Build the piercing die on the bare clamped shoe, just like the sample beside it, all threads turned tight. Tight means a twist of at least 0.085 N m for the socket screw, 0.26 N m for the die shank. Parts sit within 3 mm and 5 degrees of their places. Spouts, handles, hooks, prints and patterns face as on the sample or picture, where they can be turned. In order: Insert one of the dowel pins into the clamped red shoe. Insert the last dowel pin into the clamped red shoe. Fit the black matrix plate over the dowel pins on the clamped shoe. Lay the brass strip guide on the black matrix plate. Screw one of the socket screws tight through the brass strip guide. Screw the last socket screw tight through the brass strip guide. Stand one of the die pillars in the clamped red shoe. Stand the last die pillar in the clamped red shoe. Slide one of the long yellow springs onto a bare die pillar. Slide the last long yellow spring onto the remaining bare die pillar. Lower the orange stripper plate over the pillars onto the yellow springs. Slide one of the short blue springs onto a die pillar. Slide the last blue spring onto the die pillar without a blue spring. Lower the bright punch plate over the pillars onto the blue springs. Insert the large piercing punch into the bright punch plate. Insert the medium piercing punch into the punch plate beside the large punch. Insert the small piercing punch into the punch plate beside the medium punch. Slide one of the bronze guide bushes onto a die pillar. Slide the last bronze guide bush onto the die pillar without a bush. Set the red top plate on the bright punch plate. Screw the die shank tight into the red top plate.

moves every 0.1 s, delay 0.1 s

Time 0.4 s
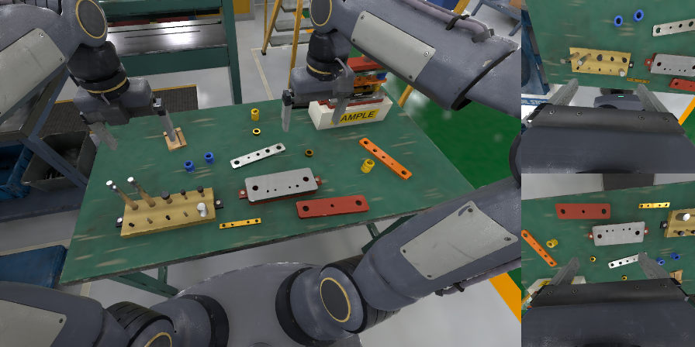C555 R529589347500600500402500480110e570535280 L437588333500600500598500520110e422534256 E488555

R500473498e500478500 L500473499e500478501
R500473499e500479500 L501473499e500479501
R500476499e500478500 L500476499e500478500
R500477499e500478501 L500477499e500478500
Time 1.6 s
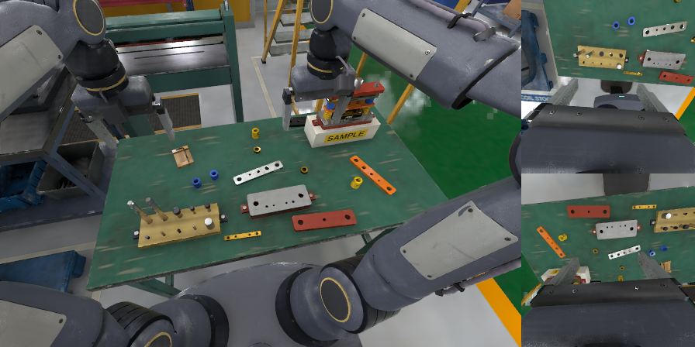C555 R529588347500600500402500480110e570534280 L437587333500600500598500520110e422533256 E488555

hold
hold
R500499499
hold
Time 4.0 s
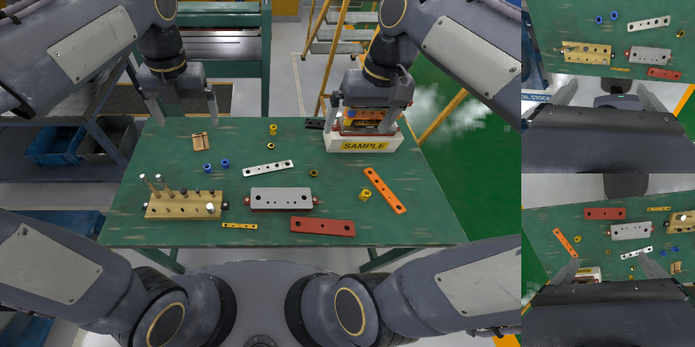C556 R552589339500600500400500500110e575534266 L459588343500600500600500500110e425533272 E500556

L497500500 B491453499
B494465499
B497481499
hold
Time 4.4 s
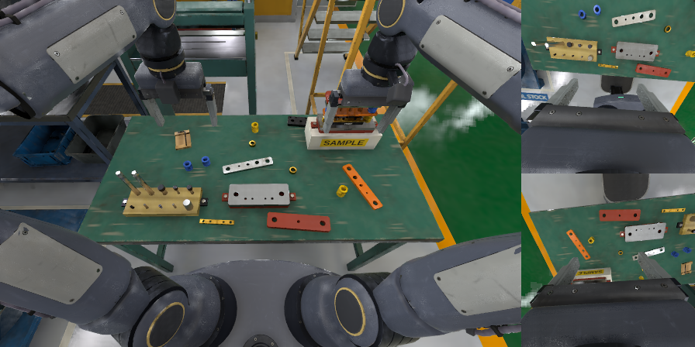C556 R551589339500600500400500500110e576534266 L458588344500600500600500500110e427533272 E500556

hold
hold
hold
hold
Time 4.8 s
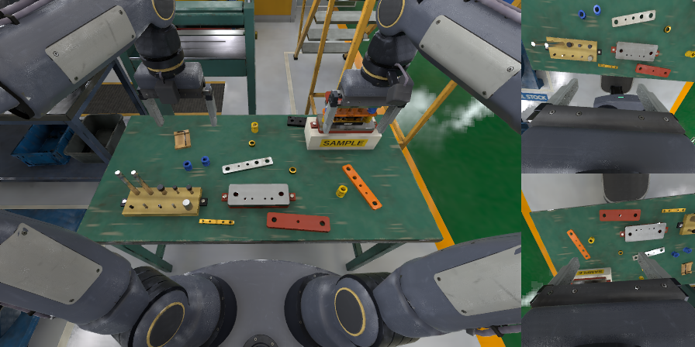C556 R552589339500600500400500500110e579534265 L459588344500600500600500500110e429533271 E500556

hold
hold
hold
R499505504501504500500 L496506498
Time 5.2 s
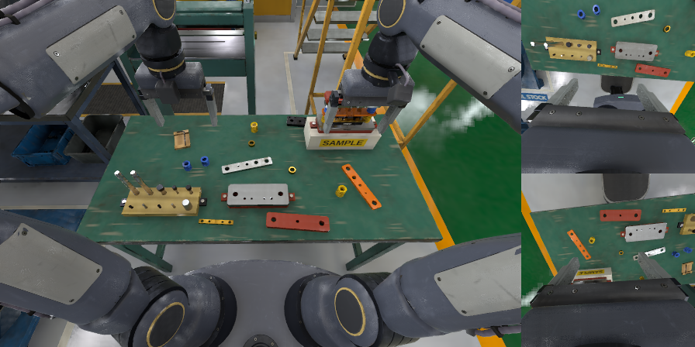C556 R551589339500600500400500500110e578534265 L459588344500600500600500500110e429533271 E500556

R498513510501508500500 L492515497
R496525519502515500500 L485529496
R495534527504522499500 L480541496
R494540532504525499500 L477547496
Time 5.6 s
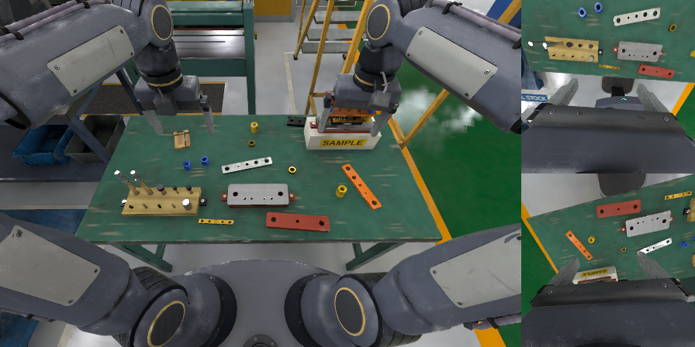C556 R551596345500600502401500515110e578534269 L455597343500600500600500500110e427533270 E500556

R494542534505527499500 L475550495
R494543534505527498500 L475550495
R495542533504526498500 L476549494
R495543534504527498500 L476550494
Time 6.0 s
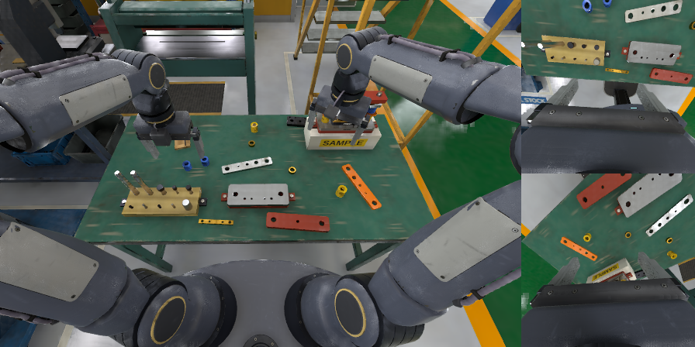C556 R548616361505600507417501555110e573538286 L443620341500600500600500500110e425534270 E500556

R495541534504527497466 L476549495500500500460
R495541533504526497500 L476548495500500500460
R495542534504526497500 L476549495501500500460
R495542533503527496500 L476549495
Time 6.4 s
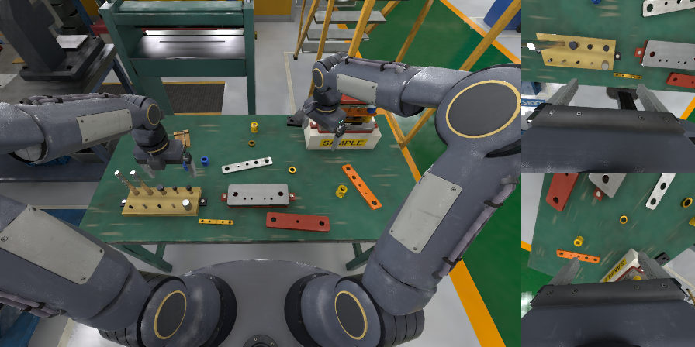C556 R546632373512599508439500580110e568543299 L435639339500600499600500500110e425535275 E500556

R495541533503527496500 L476548495
R496541532502527496500 L476547495500499500460
R496543532502527496500 L478546494500499500460
R495542531501526496500 L483535496500500501460
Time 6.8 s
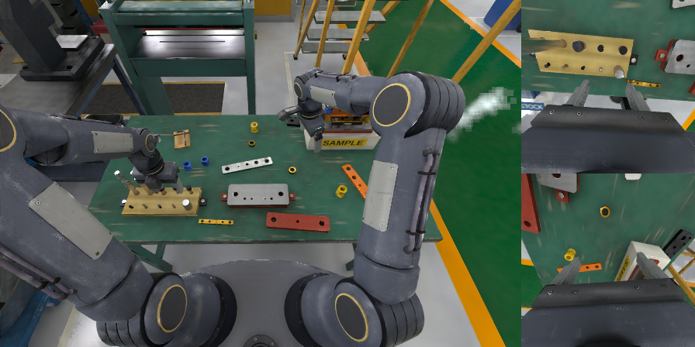C556 R544649387520598504474501597097e557555316 L425659338501600500600499501060e423539286 E500556

R495537529501524496500 L490521497501500501469
R497528521501518497500 L496509498
R498519513501512498500 L499503498500500500500
R500508506501506499500 L500499499
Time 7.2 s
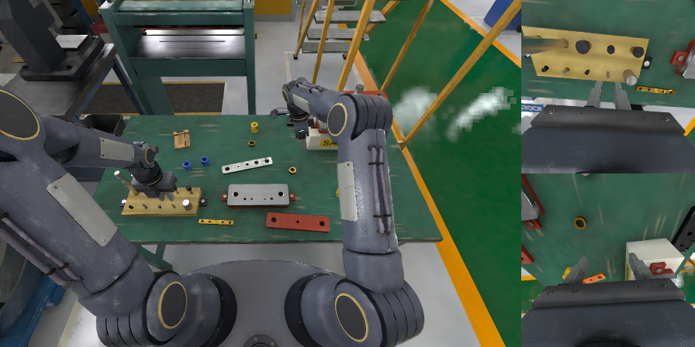C556 R542664398526597498506501600076e545575330 L421668336500600500600500501021e422543293 E500556

hold
hold
hold
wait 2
R501499498 L501498499
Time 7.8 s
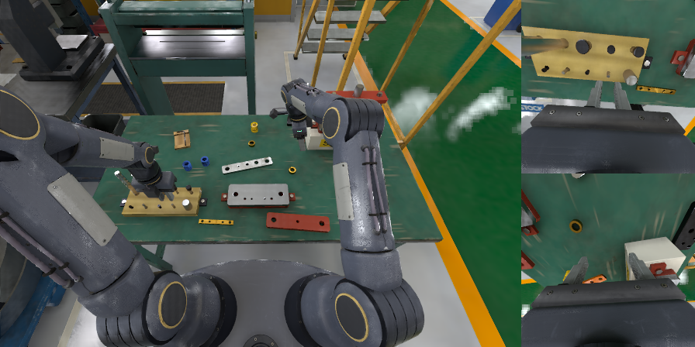C556 R542665399526597498508500600076e545576330 L421667337500600500600500501021e421543293 E500556

hold
R501498498
hold
hold
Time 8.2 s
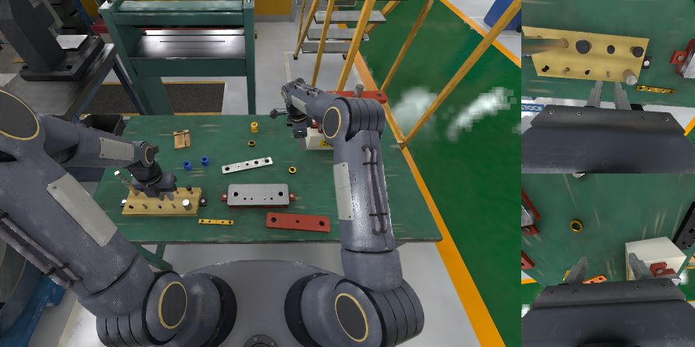C556 R542665399526597498508500600076e545576330 L421667337500600500600500501021e421543293 E500556

L501505499
L501511499
L501520499
L500525499
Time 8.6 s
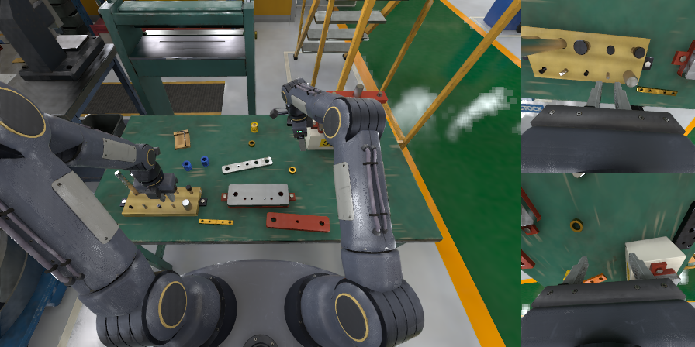C556 R542665399526597498508500600076e545576330 L421670337500600500600500501021e421544295 E500556

L500526499
L500522499
L501517499
L501513499
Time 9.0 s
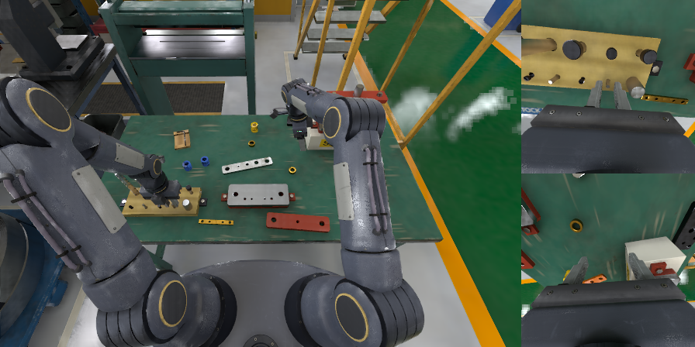C556 R542665399526597498508500600076e545576330 L421682337500600500600500501021e421551304 E500556

L501507499
hold
L500499499
L500499499500500500478
hold
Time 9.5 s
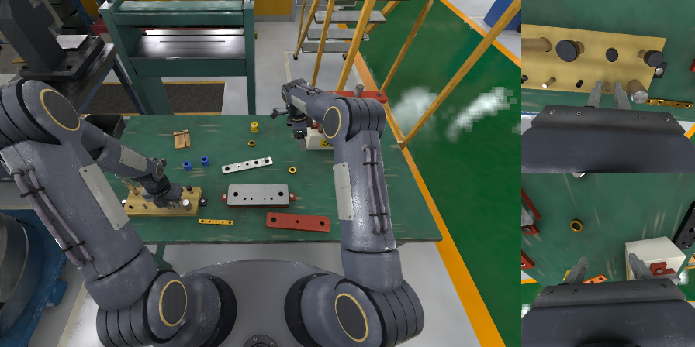C556 R542665399526597498508500600076e545576330 L421684337500600500600500501021e421553306 E500556

hold
hold
hold
hold
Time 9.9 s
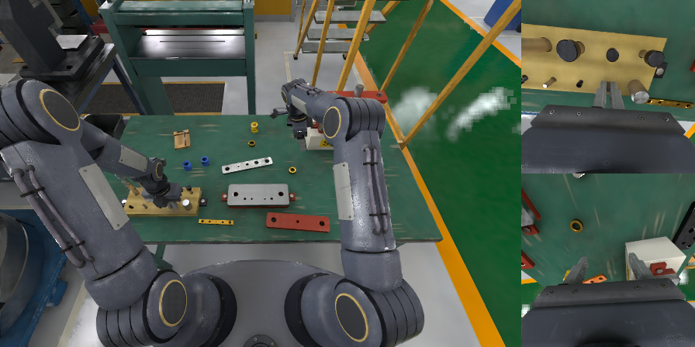C556 R542665399526597498508500600076e545576330 L421684337500600500600500501006e421553306 E500556

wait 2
L501497500
L501496500
L501494500
L501492500
L501491500
L501489500501500500500
hold
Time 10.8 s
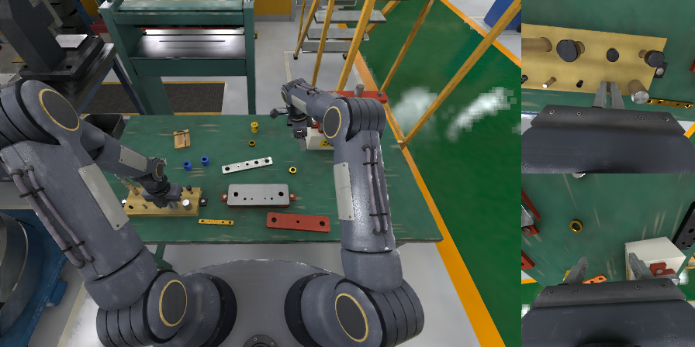C556 R542664398526596498508500600076e545575330 L421684336500600499600500501006e421552305 E500556

hold
hold
hold
L501490500
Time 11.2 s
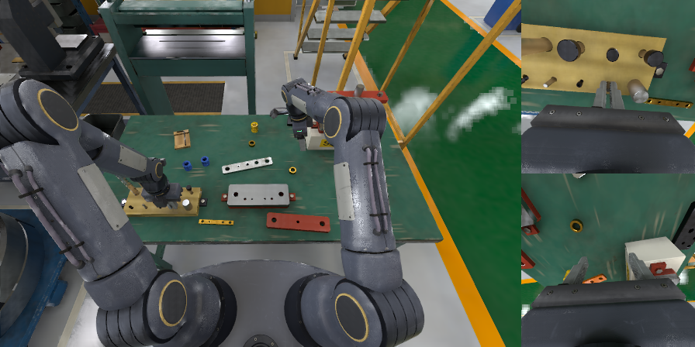C556 R542664398526596498508500600076e545575330 L421683336500600500600500501006e421552305 E500556

hold
L501490500
L501490500
hold
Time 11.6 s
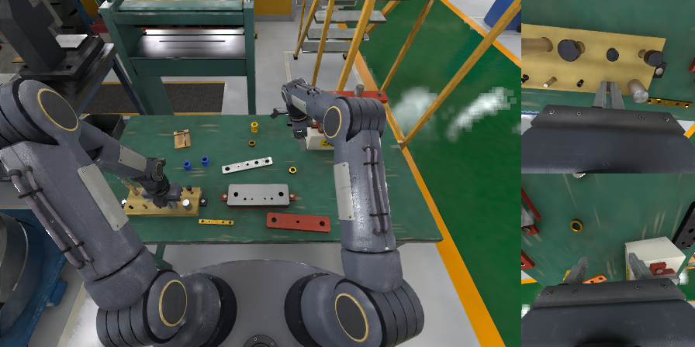C556 R542664398526596498508500600076e545575330 L421683336500600500600500501006e421552305 E500556

L501490500
hold
L501490500
hold
L501490500
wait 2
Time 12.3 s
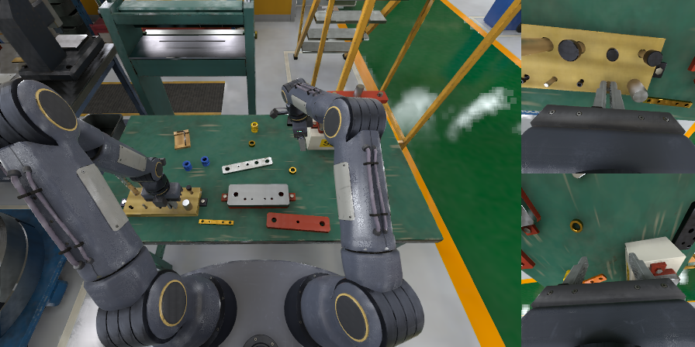C556 R542665398526596498508500600076e545575330 L421683336500600500600500501006e421552305 E500556

hold
hold
hold
hold
hold
hold
hold
hold
hold
hold
hold
hold
hold
hold
hold
hold
L501490500
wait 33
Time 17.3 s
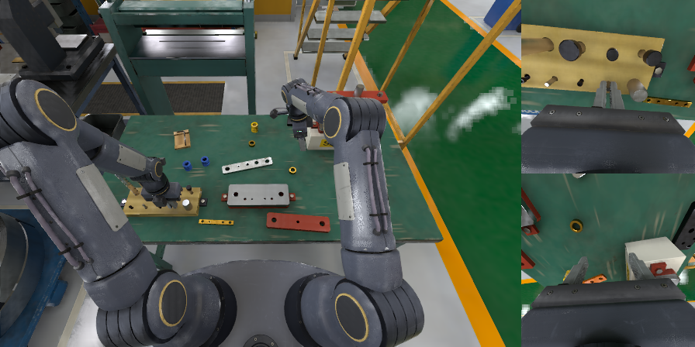C556 R542665398526596498508500600076e545575330 L421682336500600500600500501006e421552304 E500556

hold
L501490500
hold
hold
hold
hold
hold
hold
hold
hold
hold
hold
hold
hold
hold
hold
L501491500
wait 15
L501491500
hold
hold
hold
hold
hold
hold
hold
hold
hold
hold
hold
hold
hold
L501491500
hold
hold
hold
hold
hold
hold
hold
hold
hold
hold
hold
hold
hold
L501491500
hold
hold
hold
hold
hold
hold
hold
hold
hold
hold
hold
hold
hold
L501491500
hold
hold
hold
hold
hold
hold
hold
hold
hold
hold
hold
hold
L501491500
hold
hold
hold
hold
hold
